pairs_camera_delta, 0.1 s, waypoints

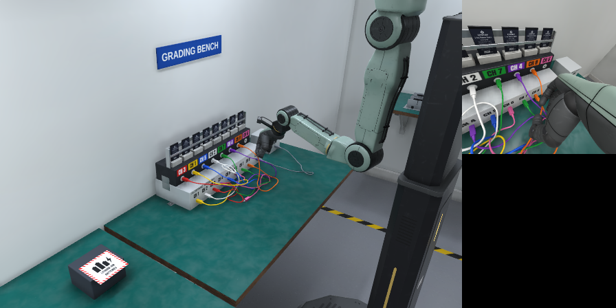R 117 9 1631, -36 89 28, -3 -31 95, 12, tips 22 35 129, 23 78 131, 7 52 90, -13 49 79. Base. Camera 860, 2 -90 -45

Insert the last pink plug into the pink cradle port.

position x=-5 y=+32 z=-47 rotation rx=+4.1 ry=-20.6 rz=-10.7 thumb thumb_x=+0 thumb_y=+1 thumb_z=+0 index index_x=+0 index_y=-1 index_z=+0 middle middle_x=+0 middle_y=+0 middle_z=+0 ring ring_x=+0 ring_y=+0 ring_z=+0 | base forward=+1 left=+0 turn_left=+0.0
